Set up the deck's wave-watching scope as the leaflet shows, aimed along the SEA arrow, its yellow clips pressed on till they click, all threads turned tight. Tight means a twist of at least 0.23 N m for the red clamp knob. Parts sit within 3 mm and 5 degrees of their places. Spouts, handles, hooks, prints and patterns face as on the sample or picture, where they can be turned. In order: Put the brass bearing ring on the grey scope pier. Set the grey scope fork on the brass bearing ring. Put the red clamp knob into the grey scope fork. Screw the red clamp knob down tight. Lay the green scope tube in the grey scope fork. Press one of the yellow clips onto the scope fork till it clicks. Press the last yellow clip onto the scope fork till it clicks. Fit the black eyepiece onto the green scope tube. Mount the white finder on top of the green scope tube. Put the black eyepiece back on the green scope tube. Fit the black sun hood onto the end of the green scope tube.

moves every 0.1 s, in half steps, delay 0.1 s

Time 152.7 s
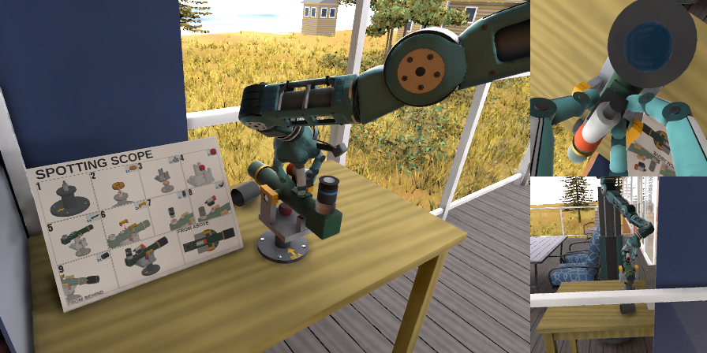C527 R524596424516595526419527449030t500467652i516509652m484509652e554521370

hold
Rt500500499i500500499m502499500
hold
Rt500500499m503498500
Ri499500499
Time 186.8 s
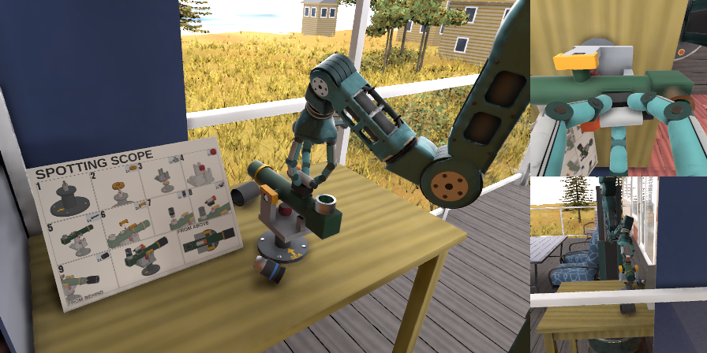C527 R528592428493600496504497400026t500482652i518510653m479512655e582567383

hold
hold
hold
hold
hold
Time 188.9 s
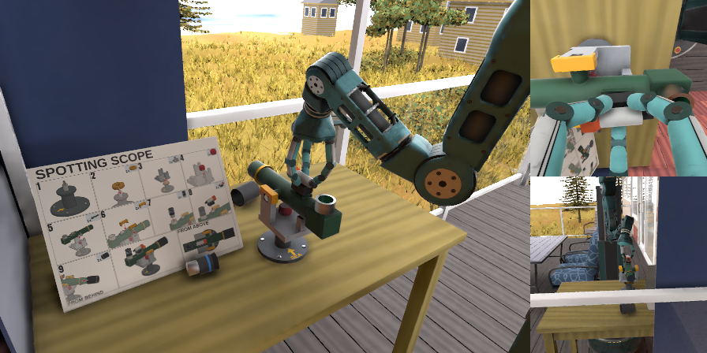C527 R528592428495600494502494400025t500483652i518510653m479512655e580567384

R498510502
Rt500499500
R498512502
Rt500498501
R498512502
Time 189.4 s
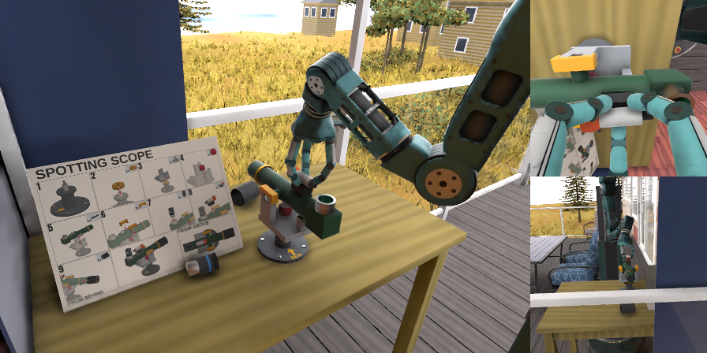C527 R528592428495600494502494400026t500482652i518510653m479512655e580567384

Rt500500501
hold
hold
R500512500
R500514500
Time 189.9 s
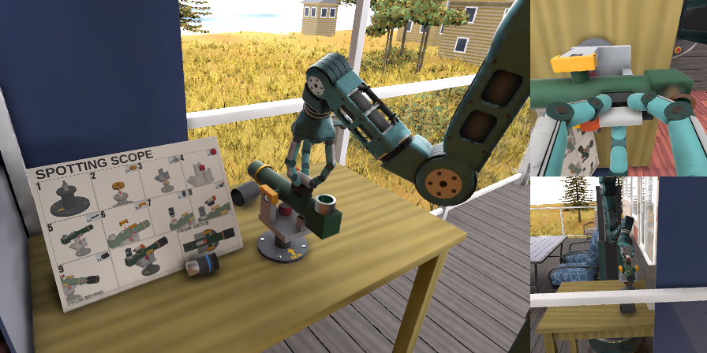C527 R528592428495600494502494400026t500481653i518511653m479512655e580567384

hold
R500516500
hold
hold
R498514502498500498500
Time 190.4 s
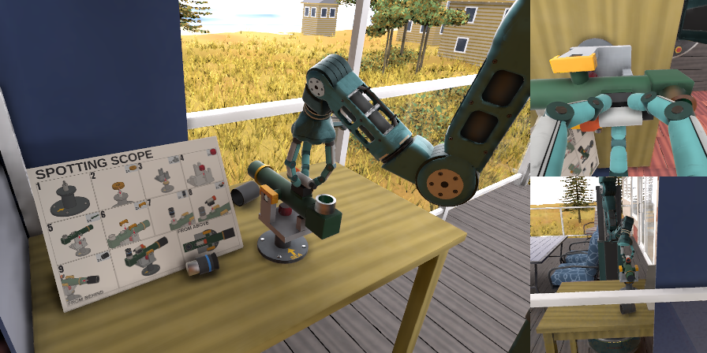C527 R528593428495600494502494400026t500481653i518511653m479512655e580567384

R498516502
hold
hold
R500512500
R500508500
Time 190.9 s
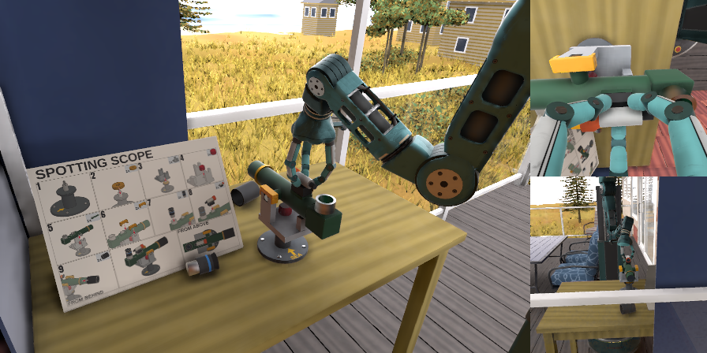C527 R528593428494600493502493400026t500481653i518511653m479512655e580567384

R500506500
R500502500
hold
Rt500501499
Rt500502498
Rt500503497
Rt500490499i510506500m493504500
Rt500487498i509505499m489507500
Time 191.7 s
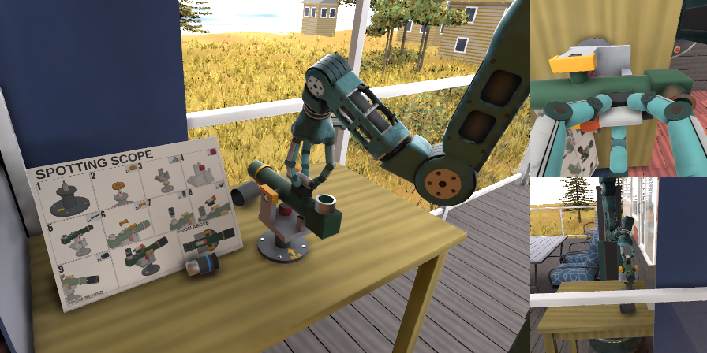C527 R528593428495600493502493400026t500481652i518510653m479512655e580567384

Rt500487498i508505498
Rt500487500i510506499m488507499
R500500500t500494502i506503501m493504499
Rt500498502i503502501m497502498
hold
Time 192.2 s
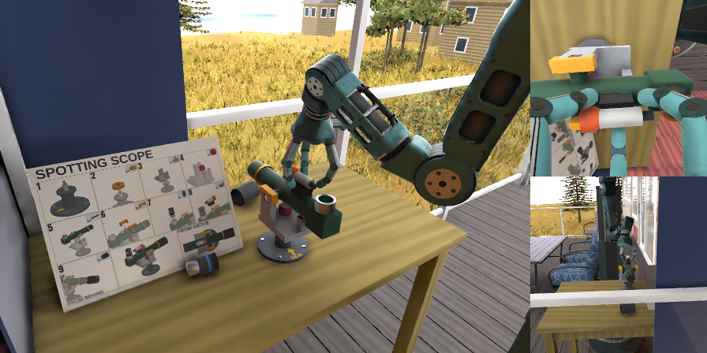C527 R528593428495600493502493400058t500463651i531518652m465520654e580567384

Rt500502500
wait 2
R494464501500502502500t500497500i502501500m502499499
R484432501501506504500
R456436501501516508500
R427462502500526510500
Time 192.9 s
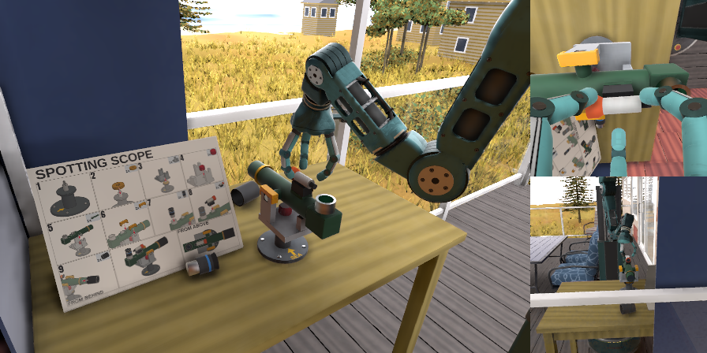C527 R526584428493600494498493400059t500462652i532519652m467519652e573565388

R411490500500532512500
R406512497498534511500
R410530492495534509500
R412540492495534509500
R415544489495536509500
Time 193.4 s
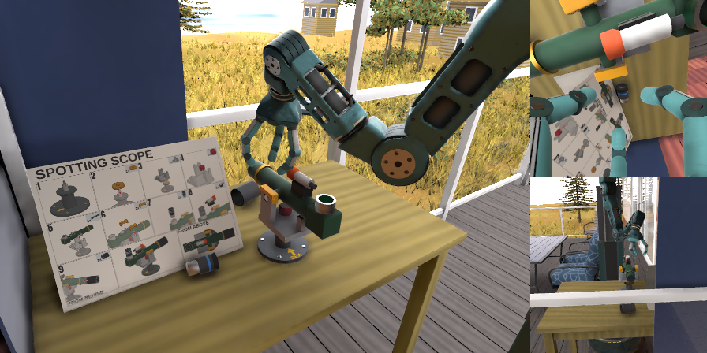C527 R502586427482598495470490405060t500462652i533519652m467519652e558560391

R417544489495536507500
R419544487495536507500
R419546485493536507500
R423546484493536505500
R429542485495532505500
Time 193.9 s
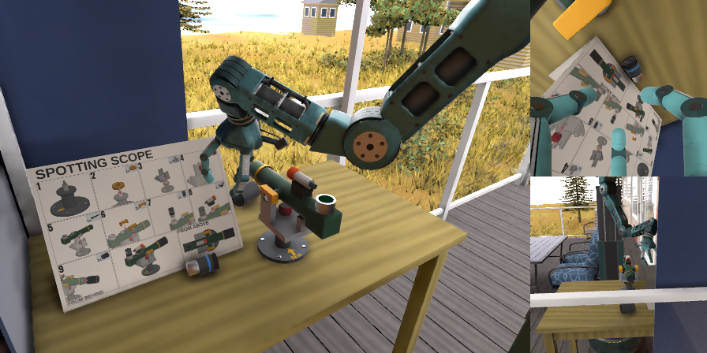C527 R480598424476597497441483421060t500462652i533519652m467519652e543551392

R458526493496520503500
R488510498498508502500
hold
hold
hold
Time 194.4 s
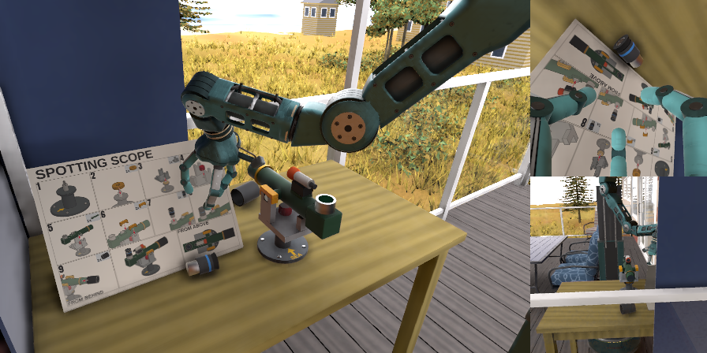C527 R472602423473596498432480429060t500462652i533519652m467519652e539547392

hold
R498504500
R500516500e500514500
R500532500e500532500
R502546500e500544500
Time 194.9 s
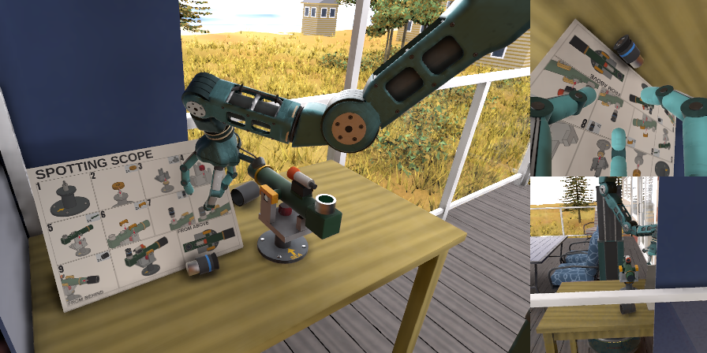C527 R472605423473596498432480429060t500462652i533519652m467519652e539550392

R500554500e500544500
R500548500e500542500
R500542500e500540500
R500536500e500540500
R500540500e500540500
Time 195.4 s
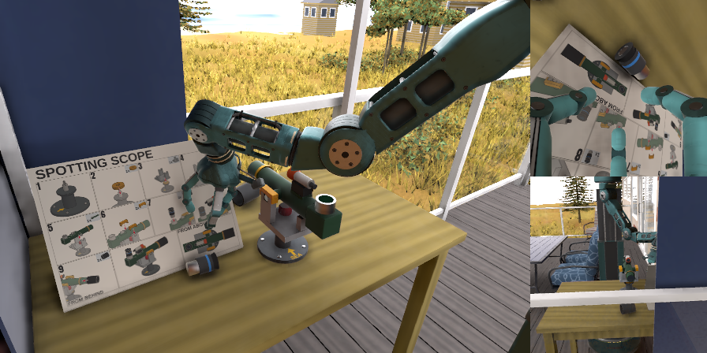C527 R472617423473596498432480429060t500462652i533519652m467519652e539562392

R500540500e498540500
R500532500e498540500
R500516500e500530500
hold
hold
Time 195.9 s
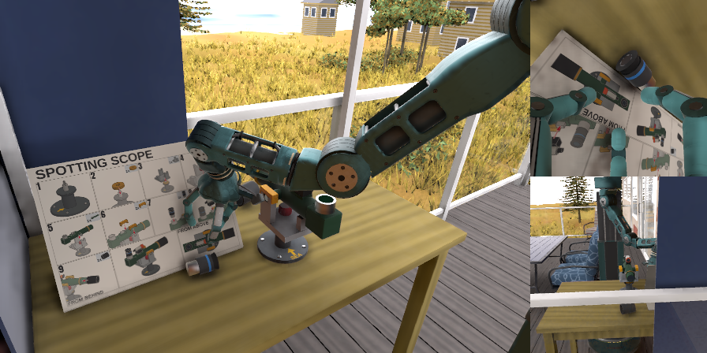C527 R472625423473596498432480429060t500462652i533519652m467519652e539570392

hold
hold
R501500484506512501500
R503502467511524504500
R512504460513530506500
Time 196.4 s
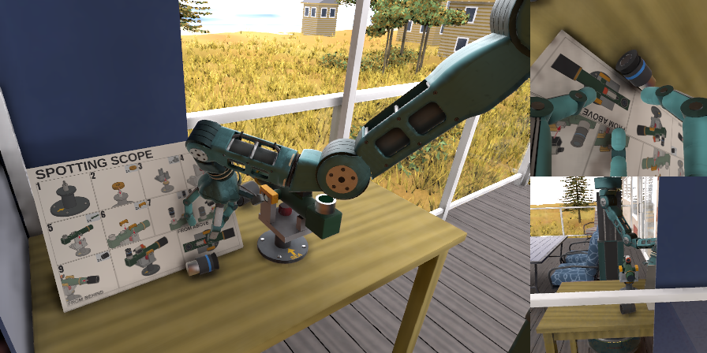C527 R472625421473596503429482433060t500462652i533519652m467519652e539571390

R523510464511532504500
R528522473508530501500
R527530481506526497500
R517524489504516497500
hold
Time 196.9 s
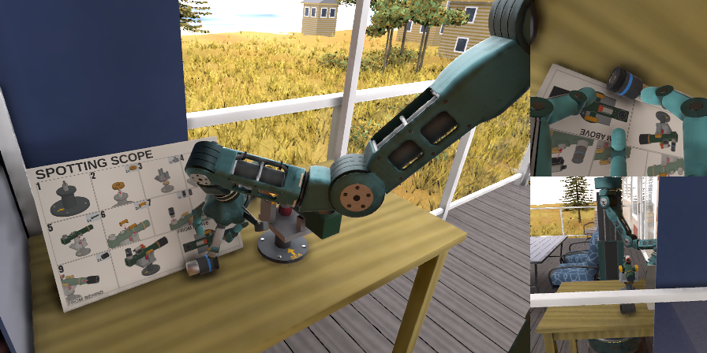C527 R477629414473595517414485450060t500462652i533519652m467519652e543574385

R500500500
hold
R500502502498500498500
R495522505495500497500
R487540506493500497500
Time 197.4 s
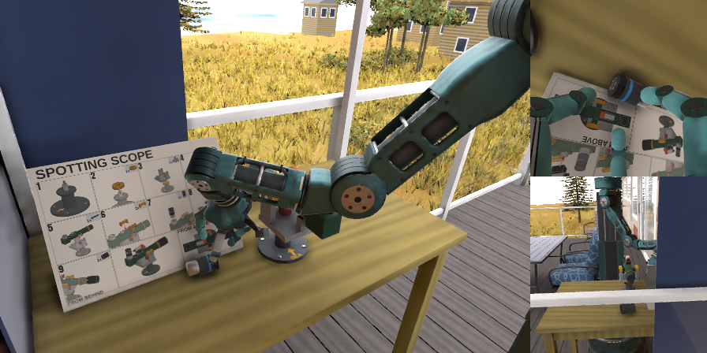C527 R478631413475595518413486453060t500462652i533519652m467519652e542573385

R489544506494500499500
R491538506494500499500
R494534503
R494530503
R496526503
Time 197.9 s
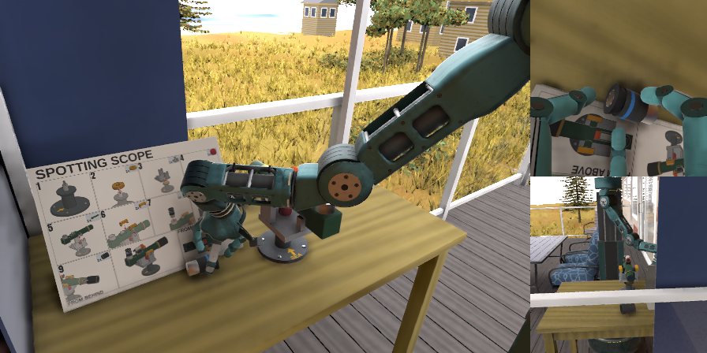C527 R475641415476596513413485453060t500462652i533519652m467519652e537569387

R496518503
R498510500
R500504500
hold
hold
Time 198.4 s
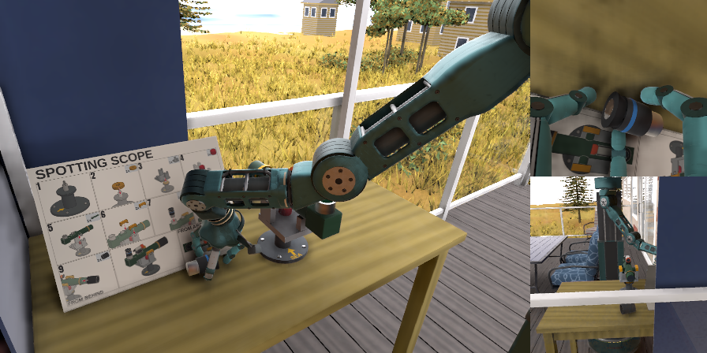C527 R475645415476596513413485453060t500462652i533519652m467519652e535568387

Ri495497501m505497501
hold
Ri495497500m505497500
Ri494496499m506496499
hold
Ri495497500m505497500
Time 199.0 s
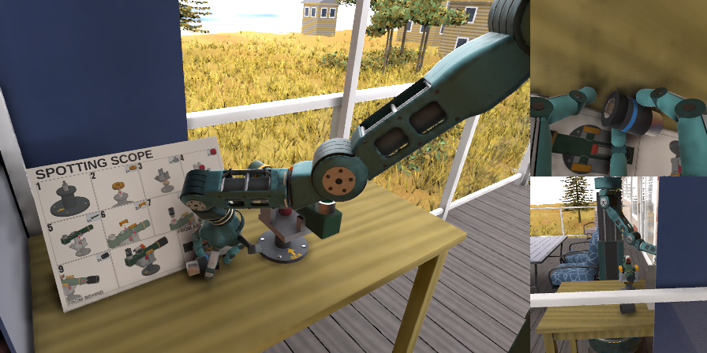C527 R475645415476596513413485453051t500462652i527515653m473516653e535568387

Ri494496499m506497500
hold
Ri492496498m507496498
Ri492495498m509495497
Ri491495497
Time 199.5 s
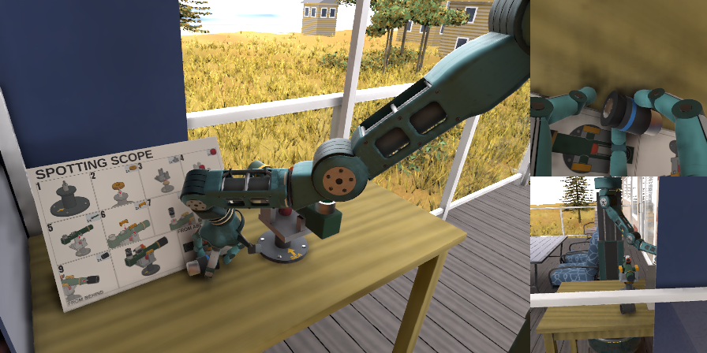C527 R475644415476596513413485453049t500462652i525515653m473515654e535568387

Rm509495497
hold
hold
R500462500
R500430500
R500444500
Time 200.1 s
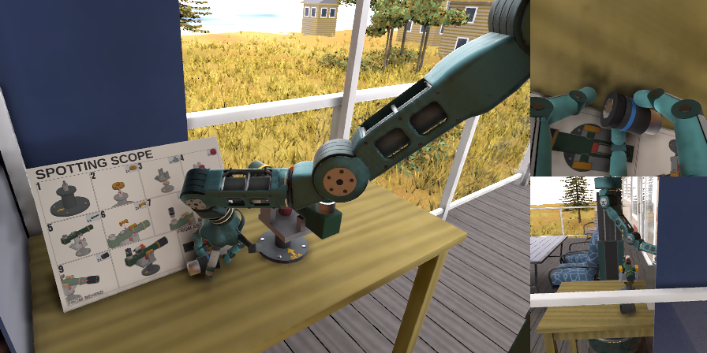C527 R475639415476596513413485453049t500462652i525515653m473515654e537570387

R502478500
hold
hold
hold
hold
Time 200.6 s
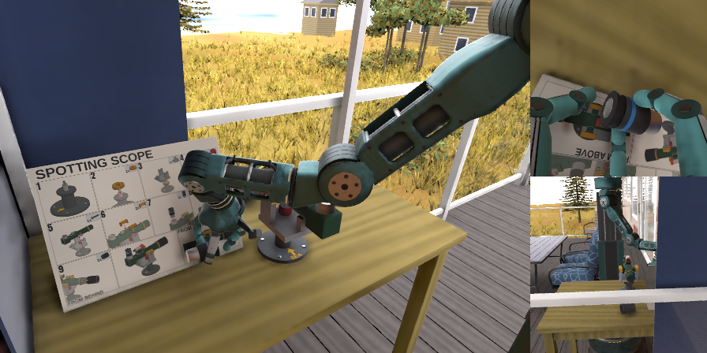C527 R475635415476596513413485453049t500462652i525515653m473515654e538570387

R500476502512490500500
R505456503524480498500
R510454498530476495500
R516464497531478493500
R520468497531478491500
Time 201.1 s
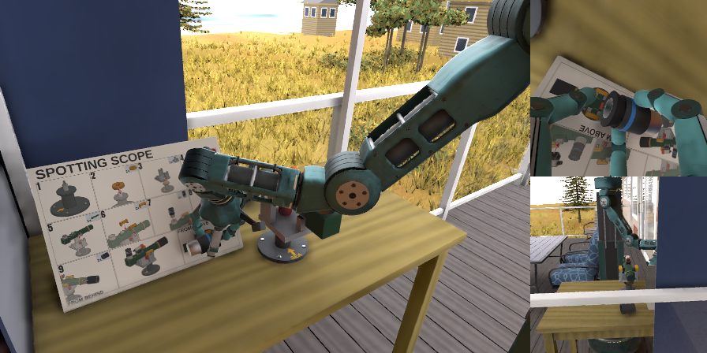C527 R476627415476594526420496440049t500462652i525515653m473515654e542574382

R524468496531476491500
R528466496531476491500
R534464495531478491500
R537460492531478489500
R539456492531478489500
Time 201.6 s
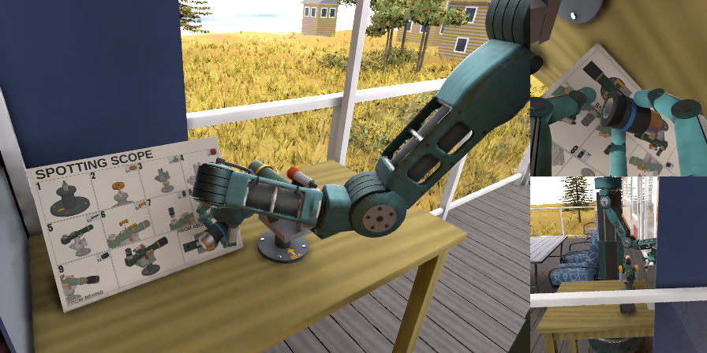C527 R484618415476585546435521427049t500462652i525515653m473515654e553580376

R543450491531478489500
R547446490531478489500
R551442488533478489500
R553438488533478489500
R554436485533480489500
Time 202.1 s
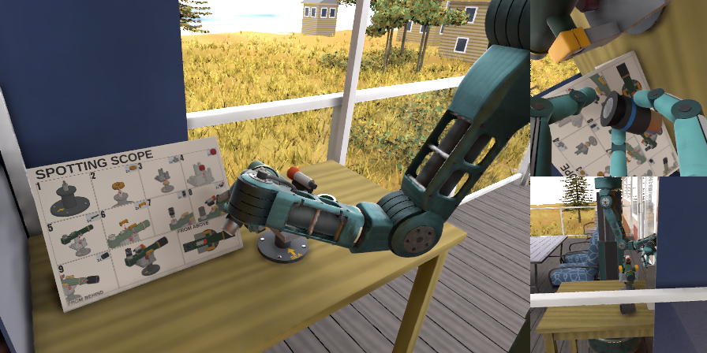C527 R494605413474574562452546425049t500462652i525515653m473515654e565586373

R554438485533482489500
R554444485533482491500
R554448485533482491500
R556454485535482490500
R559458487535482488500
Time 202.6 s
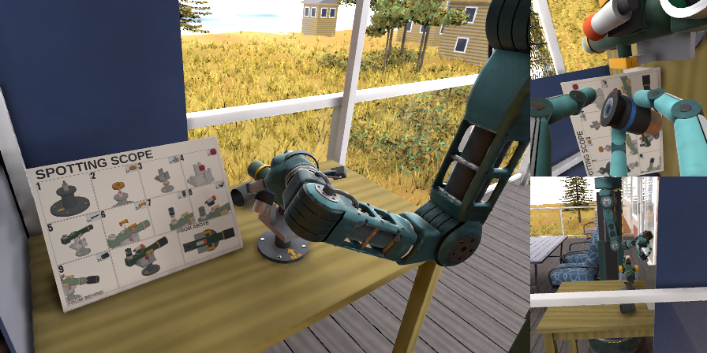C527 R510587409467554578473573438049t500462652i525515653m473515654e586590374

R557466491533482489500
R556470493533482489500
R556474497532482487500
R555478501532482487500
R554484506532480485500
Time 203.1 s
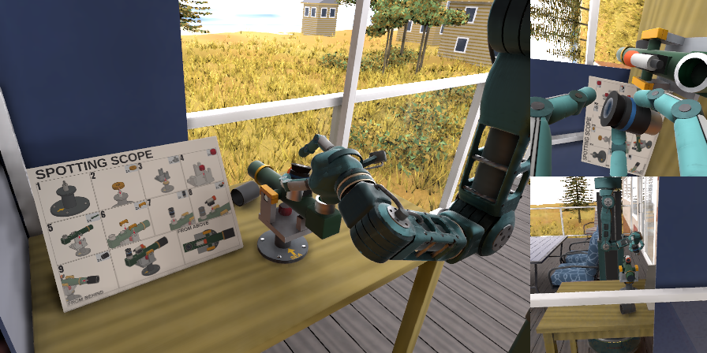C527 R525578407458533584491591460049t500462652i525515653m473515654e606589385

R552490508530480485500
R549508512526482486500
R539524514522486486500
R522520511513492492500
R507508503
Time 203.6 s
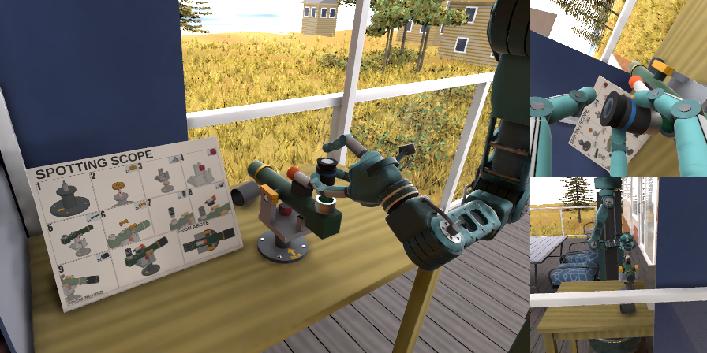C527 R537579409448519583509598483049t500462652i525515653m473515654e621582400

hold
hold
R500508498502500498500
R502514500
R502514500
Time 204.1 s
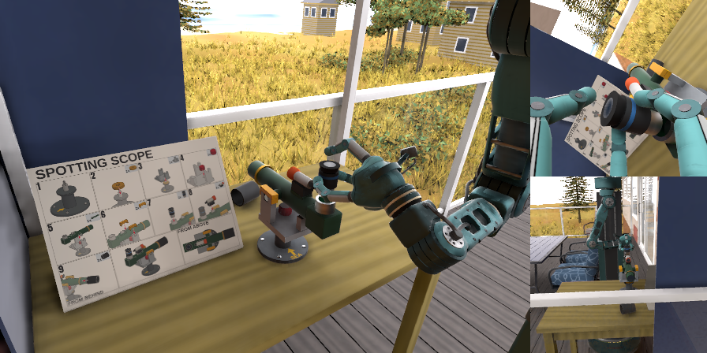C527 R537580409448519583510598484049t500462652i525515653m473515654e620582400

R500512500
R500510500
R500508500
hold
hold
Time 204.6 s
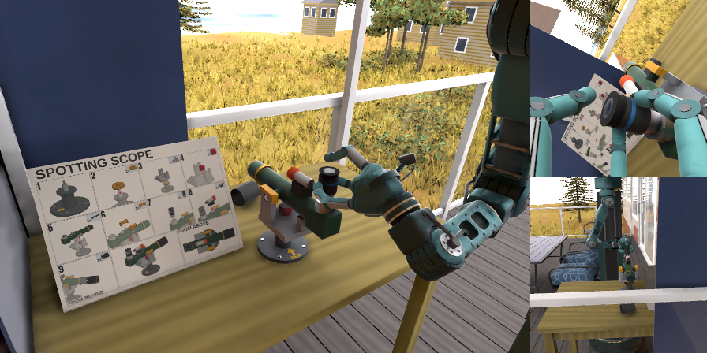C527 R537583409448519583510598484049t500462652i525515653m473515654e620582400

hold
hold
R500508500
R500516500
R500520500
R500518500
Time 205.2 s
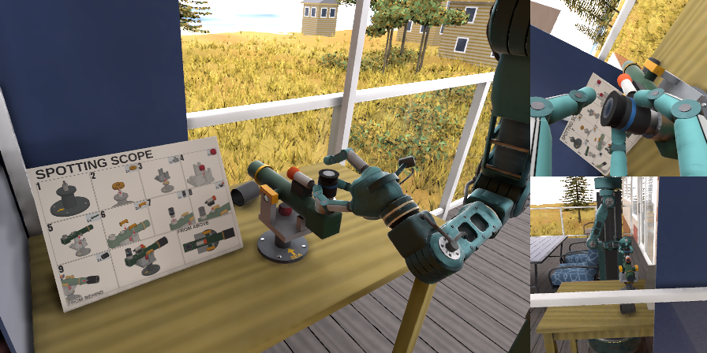C527 R537585409447519583510598484049t500462652i525515653m473515654e620582400

R500514500
R500510500
hold
hold
hold
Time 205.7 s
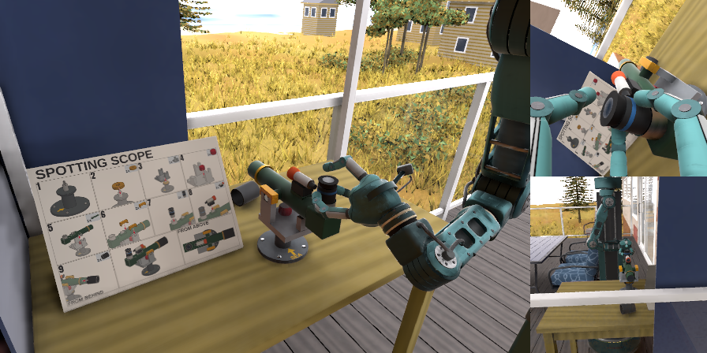C527 R538588409448519583510598484049t500462652i525515653m473515654e620582399

Rt500496500i506503500m494504500
hold
hold
Ri506503500m494504500
Rt500499500i506503499m495503499
Ri506503499
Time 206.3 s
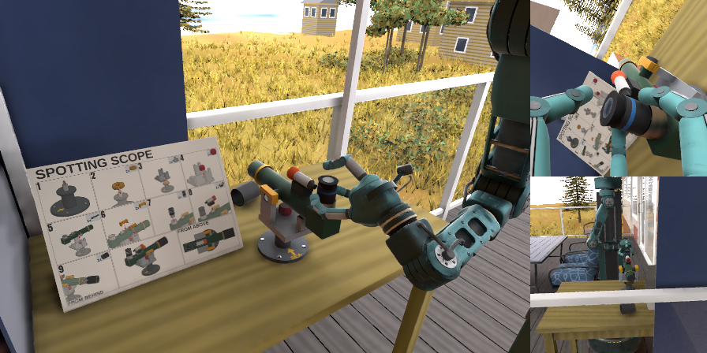C527 R537588409448519583510598484061t500458652i531518653m467519654e620582399

hold
Ri502501500
hold
hold
R500474500t500494500i505503500m495503500
R500446500500502502500t500490500i508505500m492505500
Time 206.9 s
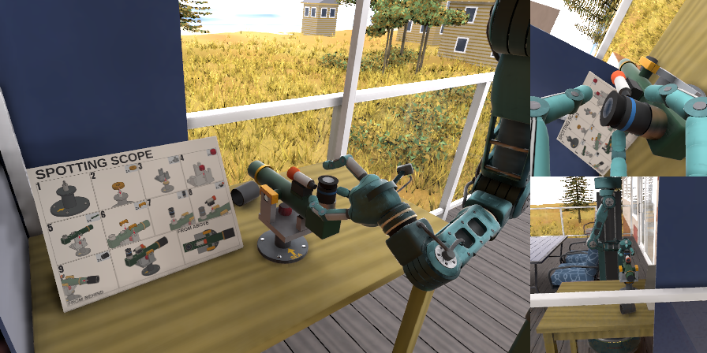C527 R537588409448519583510598484068t500458652i537521652m463521653e620582399

R497432507499506504500
R492430511495510509500
R486432516494514513500t500499500
R484438517494518513500
R490462512497514509500
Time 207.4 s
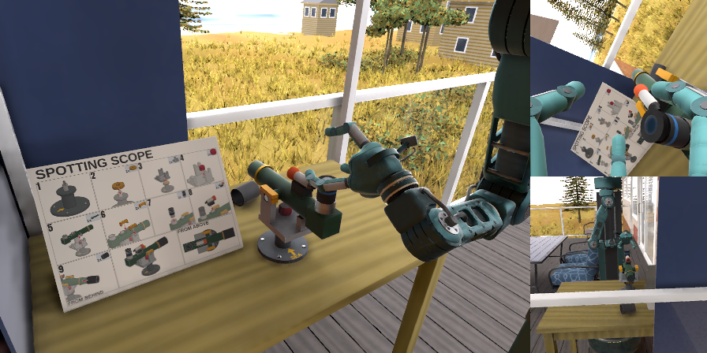C527 R536570412454519587501598479087t500448652i544526652m456526653e617585392

hold
hold
hold
hold
hold
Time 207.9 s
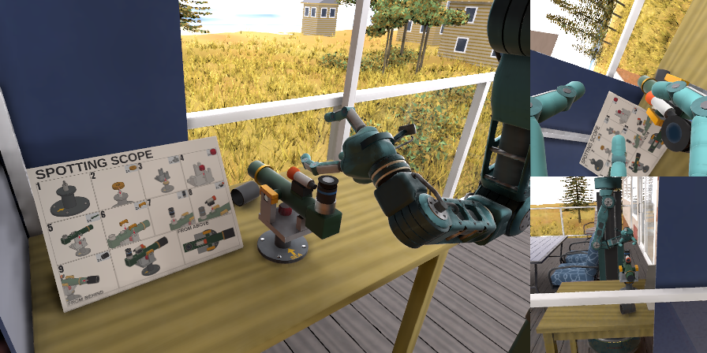C527 R535567413457518588498598479087t500448652i544526652m455526653e616586390

hold
R498502498
hold
hold
hold
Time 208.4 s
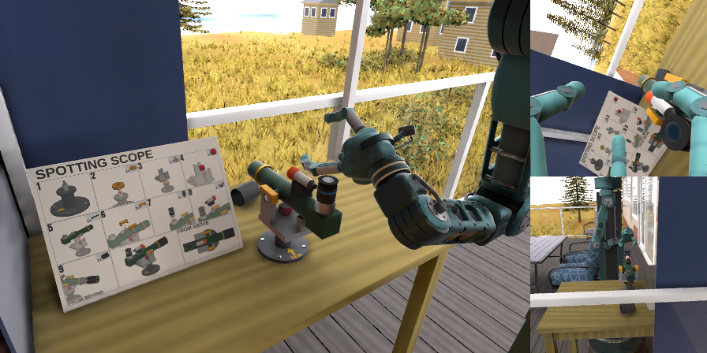C527 R535567413457518588498598479087t500448652i544526652m455526653e616586390

B504500500
B517500500
B533500500
B545500500
B550500500
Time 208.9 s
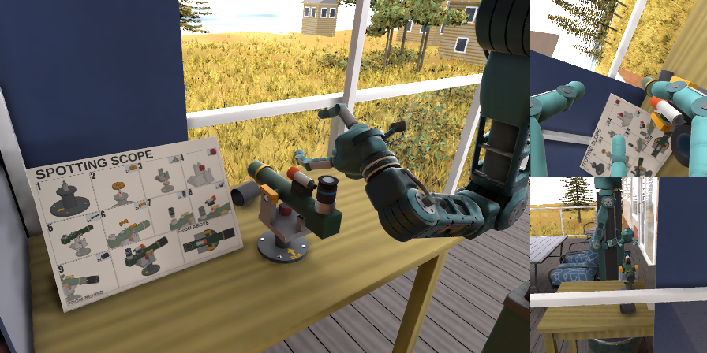C527 R529567422457518588498598479087t500448652i544526652m455526653e609586400

B546500500
B534500500
B517500500
hold
hold
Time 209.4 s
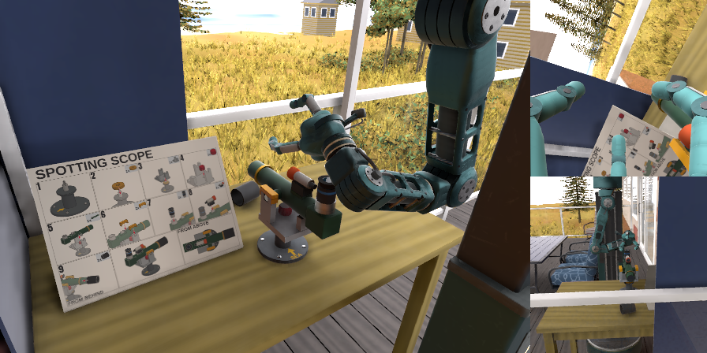C527 R520567437457519588498598478087t500448652i544526652m455526653e601586413

hold
hold
hold
hold
hold
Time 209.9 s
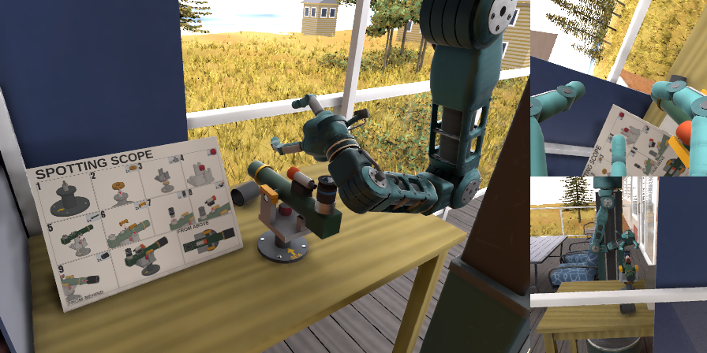C527 R520567436457518588498598479087t500448652i544526652m455526653e602586413

hold
R478472477486506502500
R453446459472514502500
R441436451464518504500
R442442453466518501500
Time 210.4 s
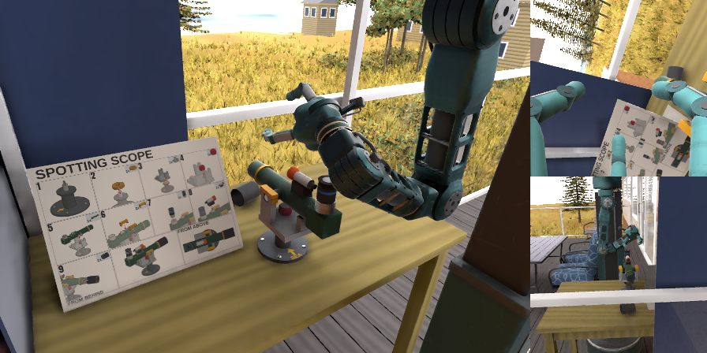C527 R515560430462529588495594466087t500448652i544526652m455526653e590589406

R449446462466518501500
R455448475466518501500
R456452493466516501500
R453458508466516501500
R450466528464516502500
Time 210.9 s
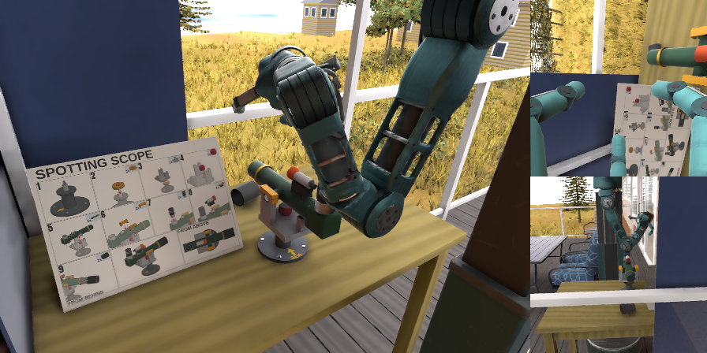C527 R501546423477559578485577438087t500448652i544526652m455526653e544581383

R449474547464514504500
R449486571466514505500
R449498589468514505500
R456510602470512505500
R462522605472510504500
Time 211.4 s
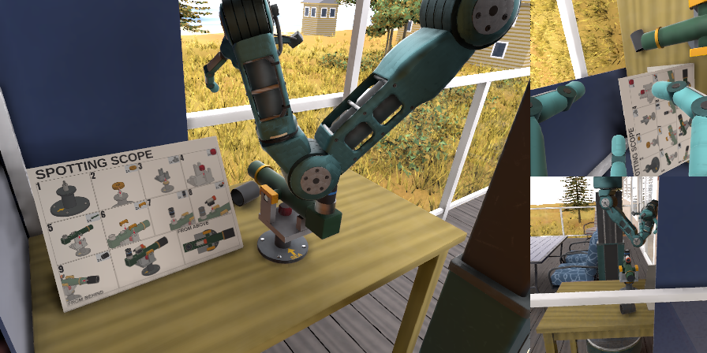C527 R488544442484579559473554420087t500448652i544526652m455526653e520568396

R470532606472510504500
R478540605474508504500
R484548602474508504500
R490554601472510504500
R497560598470510505500
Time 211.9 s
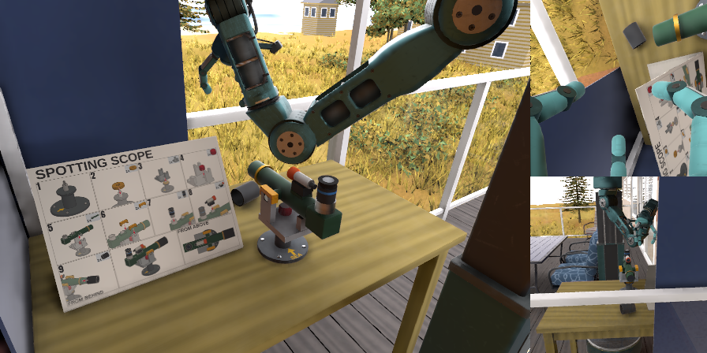C527 R482555469486591538464531412087t500448652i544526652m455526653e519563420

R503566595471510507500
R510574590469510509500
R515578583469510511500
R522586571472510513500
R528594562474512516500
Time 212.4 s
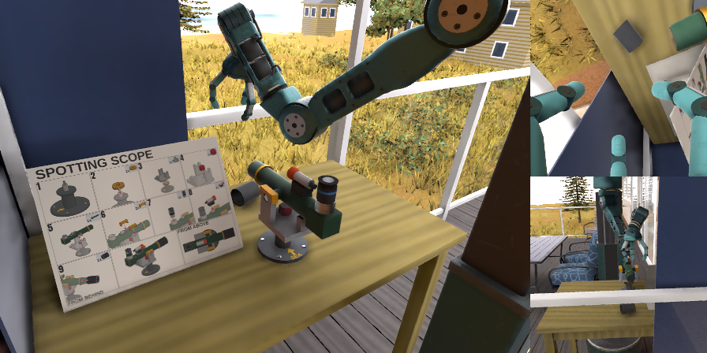C527 R484572490482597515456506410087t500448652i544526652m455526653e525562435

R532602548477512518500
R534606535479512518500
R536608523483514519500
R537606514487514518500
R535608504490512516500
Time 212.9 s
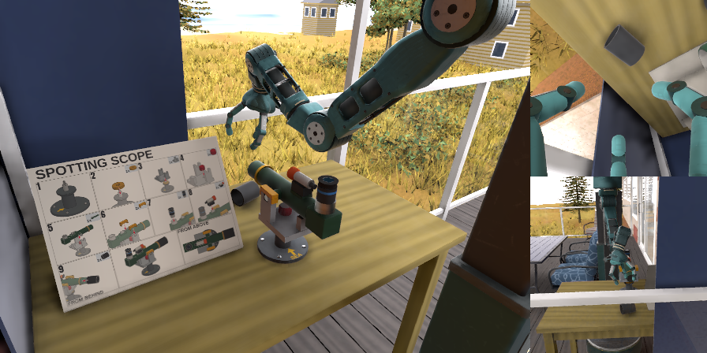C527 R494602500466594498447479418087t500448652i544526652m455526653e543571441

R532608497492510515500
R523610494496508511500
R515602495499506506500
R508566497500504502500
hold
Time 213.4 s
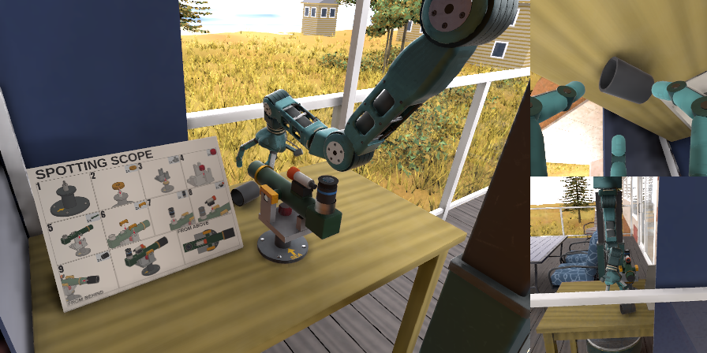C527 R499628499458591496444471423087t500448652i544526652m455526653e552578435

hold
R500498500500500500500
hold
R498504500
R486532498
R475562498
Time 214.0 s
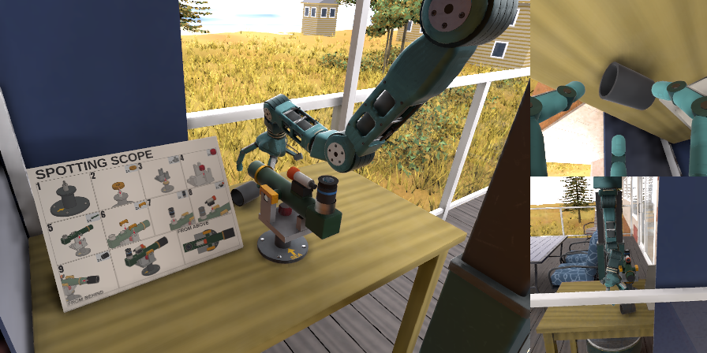C527 R498630499458591497443471423087t500448652i544526652m455526653e552578435

R479572497
R492564499
R500538500500500502500
R502514500
hold
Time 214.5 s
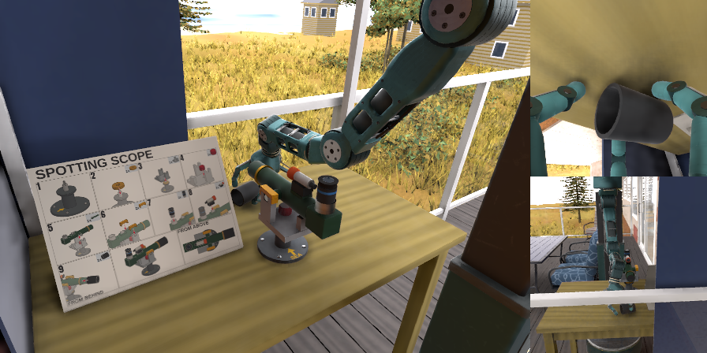C527 R495643499457590497444470423086t500449652i544526652m455526653e550577436

hold
R500506498498500498500t500498501
R500508498
R500508498
hold
